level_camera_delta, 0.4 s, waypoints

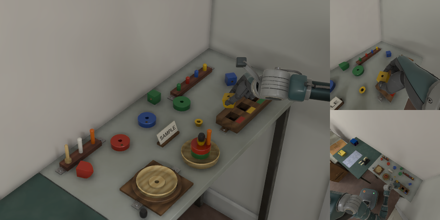R 206 983 1269, -56 81 18, 30 -1 95, 16, tips 15 25 124, 15 67 125, 6 45 63, -10 43 56, -22 42 51. Base. Camera 1077, 1 63 78, 100 -2 0

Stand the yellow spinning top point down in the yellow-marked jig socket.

R540502526508529518485t501511498i502489497m500500500r500500500l500500500
